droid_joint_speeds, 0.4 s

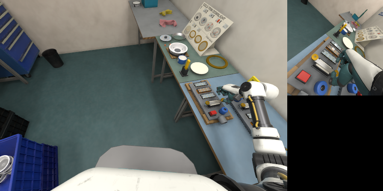R joints 16 41 85 56 -68 -26, 498 -451 101, 0 0 -100, 93 36 0, 21, tips 17 22 106, 17 72 108, 6 44 74, -10 40 66, -21 39 59. Torso joints 437. Base. Camera 63 -1 709, 57 4 -82, 7 -100 0

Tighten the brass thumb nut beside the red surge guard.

[0.38, -0.15, -0.32, 0.40, -0.77, -1.34, 0.78, 0.000, 0.000, 0.000, 0.000, 0.000, 0.000, 0.000, 0.000, 0.000, 0.000, 0.000, 0.000, 0.000, 0.000, 0.000, 0.000, 0.000, 0.000, 0.000]
